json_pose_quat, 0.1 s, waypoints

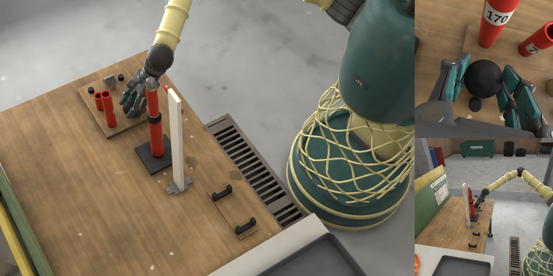R 872 -420 58, 53 -9 -85, -17 -98 0, 53. Base. Camera 1371 641 1577, -35 -44 -83, -80 60 2
{"arm": {"position": [0.872, -0.420, 0.058], "rotation": [0.024, 0.957, -0.084, 0.277], "gripper": 0.053}, "base": [0.000, 0.000, 0.000]}

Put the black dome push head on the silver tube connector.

{"arm": {"position": [0.870, -0.415, 0.099], "rotation": [0.024, 0.957, -0.079, 0.277], "gripper": 0.043}}
